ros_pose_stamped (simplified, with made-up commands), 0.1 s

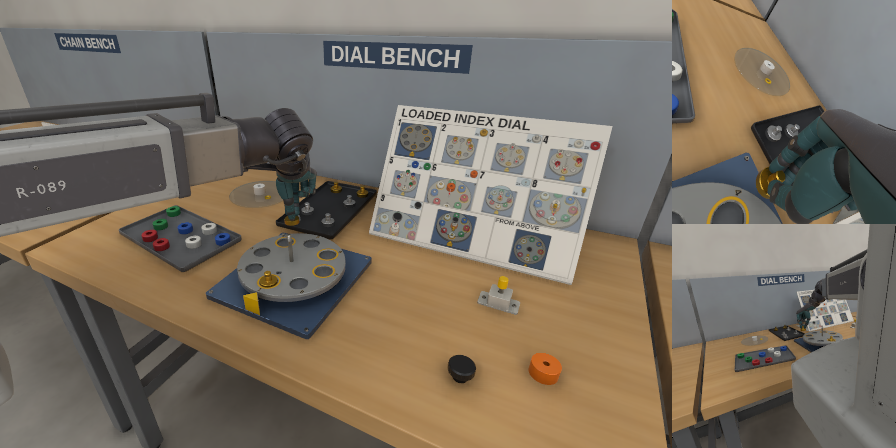R 644 -115 93, 1 0 -100, 84 54 1, 2, tips 15 39 121, 24 58 122, 6 54 122, -8 28 65, -17 31 57. Base. Camera 41 -588 494, 74 45 -50, 50 -86 -3
pose: {position: {x: 0.6441, y: -0.1146, z: 0.0925}, orientation: {x: 0.481, y: 0.877, z: 0.002, w: 0.002}}
gripper: {position: 0.0023}
thumb: {thumb_x: 0.0152, thumb_y: 0.0389, thumb_z: 0.1213}
index: {index_x: 0.0236, index_y: 0.0583, index_z: 0.1219}
middle: {middle_x: 0.0064, middle_y: 0.0542, middle_z: 0.1219}
ring: {ring_x: -0.0077, ring_y: 0.0278, ring_z: 0.0653}
little: {little_x: -0.0166, little_y: 0.0310, little_z: 0.0567}
base: {forward: 0.0000, left: 0.0000, turn_left: 0.000}

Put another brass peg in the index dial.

pose: {position: {x: 0.6082, y: -0.1243, z: 0.0878}, orientation: {x: 0.480, y: 0.877, z: 0.000, w: -0.002}}
gripper: {position: 0.0000}
thumb: {thumb_x: 0.0161, thumb_y: 0.0512, thumb_z: 0.1164}
index: {index_x: 0.0219, index_y: 0.0494, index_z: 0.1190}
middle: {middle_x: 0.0060, middle_y: 0.0503, middle_z: 0.1198}
ring: {ring_x: -0.0078, ring_y: 0.0279, ring_z: 0.0642}
little: {little_x: -0.0161, little_y: 0.0310, little_z: 0.0577}
base: {forward: 0.0001, left: 0.0000, turn_left: 0.000}
